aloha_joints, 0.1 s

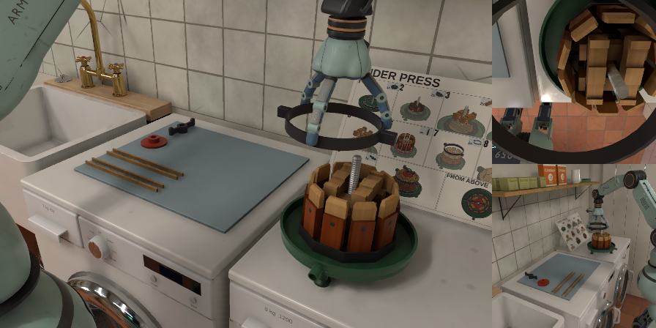R joints 28 29 81 3 66 91, 498 -254 248, 1 1 -100, -49 -87 -1, 142, tips 0 -92 140, 77 44 142, -79 45 141. Torso joints 313. Base. Camera -161 -502 523, 74 49 -46, 55 -83 1
[0.482, 0.501, 1.410, 0.055, 1.152, 1.585, 1.00, 0.000, -0.092, 0.140, 0.077, 0.044, 0.142, -0.079, 0.045, 0.141, 0.313, 0.000, 0.000, 0.000]

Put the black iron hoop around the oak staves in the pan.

[0.559, 0.540, 1.384, 0.052, 1.145, 1.518, 1.00, 0.000, -0.063, 0.149, 0.041, 0.022, 0.151, -0.044, 0.022, 0.151, 0.313, 0.000, 0.000, 0.000]
